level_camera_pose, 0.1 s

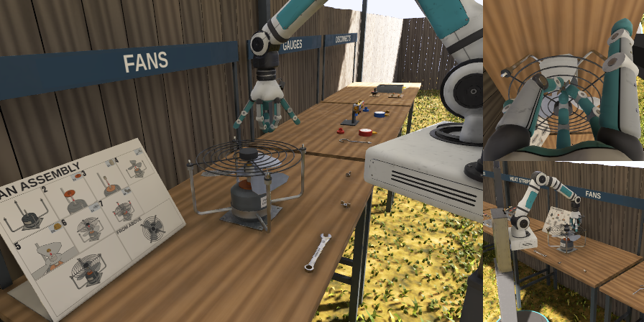R 69 268 1012, 0 100 0, 3 0 -100, 10, tips 0 -13 146, 100 -33 140, 7 10 146, -8 11 146, -101 -33 140. Base. Camera 526, -2 35 94, 100 6 0
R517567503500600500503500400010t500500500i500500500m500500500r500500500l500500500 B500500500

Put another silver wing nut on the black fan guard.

R506568511500600500525500403000t500505497i501500500m497496498r503496498
